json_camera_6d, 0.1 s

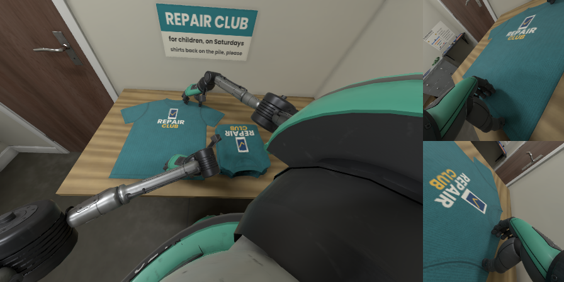R -104 -212 797, -3 40 92, -97 -25 7, 60, tips 15 9 124, 21 84 126, 4 84 125, -12 85 122, -28 87 109. L -110 119 549, -7 60 80, 90 39 -22, 60, tips 15 -10 124, 21 -84 125, 4 -84 125, -12 -85 122, -27 -87 109. Base. Head -38 49. Camera 532, 5 -60 -80
{"right": {"position": [-0.104, -0.212, 0.797], "rotation": [-0.260, 0.883, -0.390, -0.965, -0.252, 0.073], "gripper": 0.060, "thumb": [0.015, 0.009, 0.124], "index": [0.021, 0.084, 0.126], "middle": [0.004, 0.084, 0.125], "ring": [-0.012, 0.085, 0.122], "little": [-0.028, 0.087, 0.109]}, "left": {"position": [-0.110, 0.119, 0.549], "rotation": [0.441, -0.702, 0.559, 0.895, 0.389, -0.217], "gripper": 0.060, "thumb": [0.015, -0.010, 0.124], "index": [0.021, -0.084, 0.125], "middle": [0.004, -0.084, 0.125], "ring": [-0.012, -0.085, 0.122], "little": [-0.027, -0.087, 0.109]}, "base": [0.000, 0.000, 0.000], "head": [-0.668, 0.861]}

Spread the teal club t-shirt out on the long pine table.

{"right": {"position": [-0.104, -0.210, 0.801], "rotation": [-0.260, 0.883, -0.390, -0.965, -0.251, 0.073], "gripper": 0.059, "thumb": [0.015, 0.010, 0.124], "index": [0.021, 0.084, 0.125], "middle": [0.004, 0.084, 0.125], "ring": [-0.012, 0.085, 0.122], "little": [-0.028, 0.087, 0.109]}, "left": {"position": [-0.111, 0.121, 0.552], "rotation": [0.441, -0.700, 0.562, 0.895, 0.390, -0.216], "gripper": 0.060, "thumb": [0.015, -0.009, 0.124], "index": [0.021, -0.084, 0.125], "middle": [0.004, -0.085, 0.125], "ring": [-0.012, -0.085, 0.122], "little": [-0.028, -0.087, 0.109]}, "base": [0.000, 0.000, 0.000], "head": [-0.668, 0.861]}
